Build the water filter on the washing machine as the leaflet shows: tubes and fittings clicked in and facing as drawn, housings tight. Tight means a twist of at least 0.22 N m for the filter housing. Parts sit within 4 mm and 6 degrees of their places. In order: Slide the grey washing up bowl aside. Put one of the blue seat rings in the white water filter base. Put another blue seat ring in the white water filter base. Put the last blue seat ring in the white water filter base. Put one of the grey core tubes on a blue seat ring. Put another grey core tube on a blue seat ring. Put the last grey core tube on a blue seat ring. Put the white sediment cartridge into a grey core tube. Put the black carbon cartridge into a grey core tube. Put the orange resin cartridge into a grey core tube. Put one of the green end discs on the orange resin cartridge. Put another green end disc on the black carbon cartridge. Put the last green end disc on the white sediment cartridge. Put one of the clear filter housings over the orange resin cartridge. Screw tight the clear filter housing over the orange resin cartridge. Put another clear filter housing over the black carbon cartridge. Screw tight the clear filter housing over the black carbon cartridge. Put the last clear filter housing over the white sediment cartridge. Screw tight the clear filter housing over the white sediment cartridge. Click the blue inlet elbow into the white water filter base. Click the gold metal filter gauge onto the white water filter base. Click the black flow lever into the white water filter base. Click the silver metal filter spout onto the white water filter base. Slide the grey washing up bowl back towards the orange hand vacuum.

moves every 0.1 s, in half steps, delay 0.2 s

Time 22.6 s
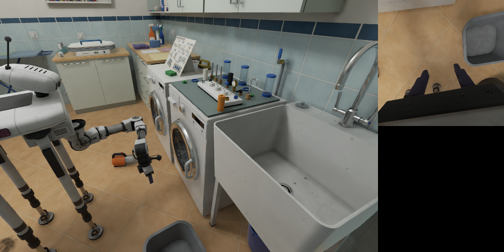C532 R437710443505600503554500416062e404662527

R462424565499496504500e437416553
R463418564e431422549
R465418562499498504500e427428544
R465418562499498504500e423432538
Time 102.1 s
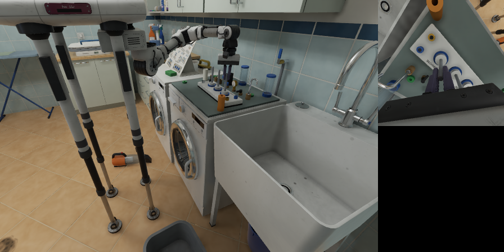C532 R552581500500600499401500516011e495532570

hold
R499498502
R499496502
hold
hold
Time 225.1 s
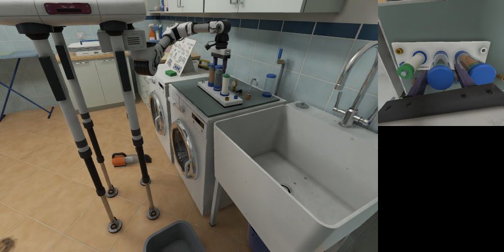C532 R545576519500600499428501570064e477528579

R500500500502384501500e501506503
R500500500500382500500e498498499
R500500500500382500500e496494499
R500500500500384500500e502504501
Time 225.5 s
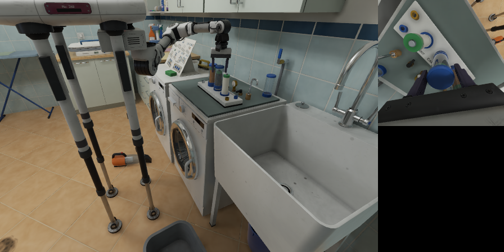C532 R545576519500600499401500489064e477528579

R500500500499384502500e500500500
R500500500499384502500e504508501
R500500500502384501500
R501502498502384501500e501498498
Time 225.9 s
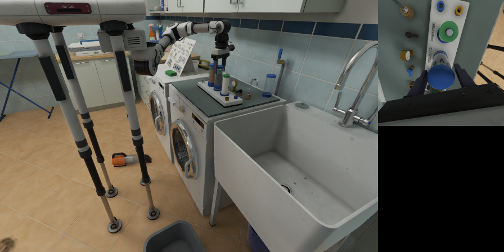C532 R545576520500600498445499416064e477529580

R500500500500384500500e500500500
R500500500500384500500e501504503
R500500500499384502500e504506501
R500500500499384502500e500500500
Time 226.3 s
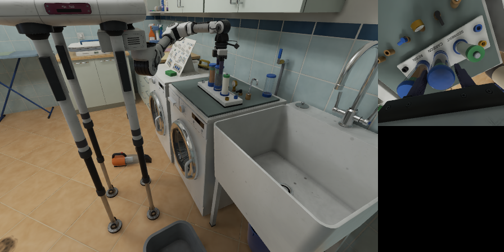C532 R545576519501600499530499404064e477528579

R500500500500382500500e498498499
R500500500500382500500e496494499
R500500500500384500500e502504501
R500500500502384501500
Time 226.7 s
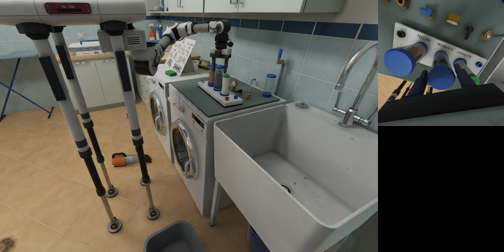C532 R545576519501600499593499462064e477528579

R500500500499392502500
R500500500500432500500
R500500500500476500500
hold
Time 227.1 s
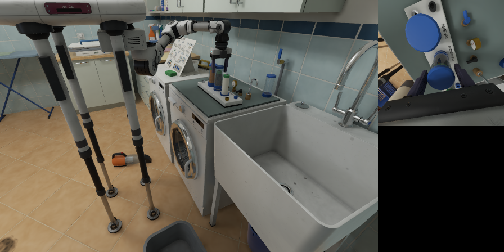C532 R545576519500600500594500533064e476524578

hold
R500500500500502500460
R500500500500500500460
R500500500500500500460
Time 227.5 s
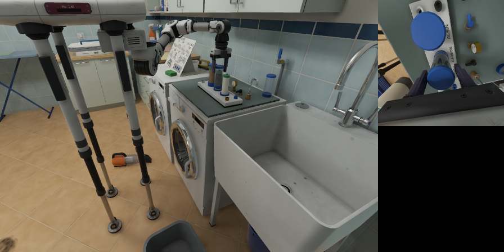C532 R545576519500600499594500535064e476524578

hold
R500500500500500500460
R500500500500500500490
R500500500500512500490
